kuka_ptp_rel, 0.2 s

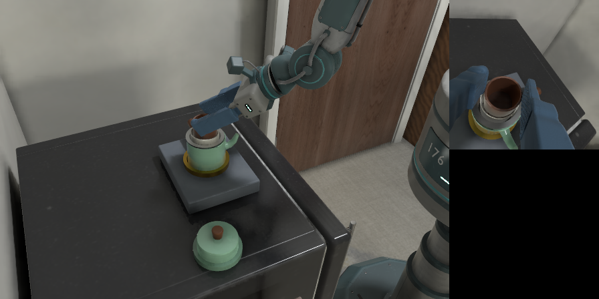R joints 10 40 124 -144 41 -19, 620 -197 156, 64 -50 -58, -55 -83 10, 48. Torso joints 287. Base. Camera 792 487 635, -23 -74 -64, -96 29 0

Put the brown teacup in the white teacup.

PTP_REL {A1 0.00, A2 0.68, A3 -0.14, A4 -0.37, A5 0.44, A6 0.48}
GRIP(38.7)
